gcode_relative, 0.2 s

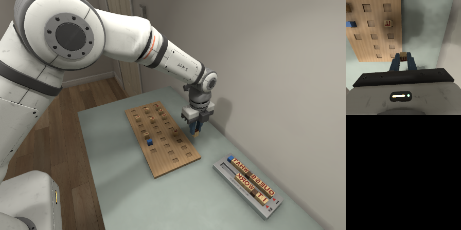R 676 91 940, 0 0 -100, 100 1 0, 19. Base. Camera 360 -267 1417, 39 65 -65, 87 -50 1

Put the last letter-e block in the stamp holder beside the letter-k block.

G91 G1 X8.8 Y-45.6 Z-0.3 A0.1 B0.0 C1.1 S9.0
